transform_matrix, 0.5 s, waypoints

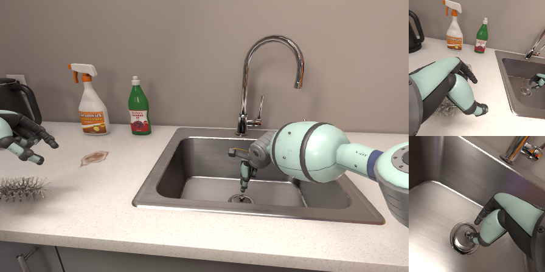R 770 -50 814, -1 13 -99, 100 0 -1, 12, tips 15 27 124, 16 65 125, 7 45 63, -10 43 56. L 506 370 1047, 20 -64 -74, -95 -32 2, 36, tips 15 -11 124, 15 -82 125, 6 -43 74, -10 -40 66. Camera 139 10 1243, 92 10 -38, 11 -99 0
right matrix: 0.005 1.000 -0.008 0.770 0.991 -0.004 0.131 -0.050 0.131 -0.009 -0.991 0.814; gripper: 0.012; thumb: 0.015 0.027 0.124; index: 0.016 0.065 0.125; middle: 0.007 0.045 0.063; ring: -0.010 0.043 0.056
left matrix: 0.245 -0.948 0.201 0.506 -0.701 -0.317 -0.639 0.370 0.670 0.015 -0.742 1.047; gripper: 0.036; thumb: 0.015 -0.011 0.124; index: 0.015 -0.082 0.125; middle: 0.006 -0.043 0.074; ring: -0.010 -0.040 0.066

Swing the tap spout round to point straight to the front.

right matrix: 0.062 0.998 0.033 0.743 0.980 -0.067 0.187 -0.073 0.189 0.020 -0.982 0.924; gripper: 0.044; thumb: 0.015 0.004 0.124; index: 0.015 0.088 0.125; middle: 0.007 0.044 0.074; ring: -0.010 0.041 0.065
left matrix: 0.242 -0.950 0.196 0.507 -0.709 -0.311 -0.633 0.369 0.663 0.014 -0.749 1.047; thumb: 0.015 -0.012 0.124; index: 0.015 -0.082 0.126; middle: 0.006 -0.044 0.074; ring: -0.010 -0.040 0.065
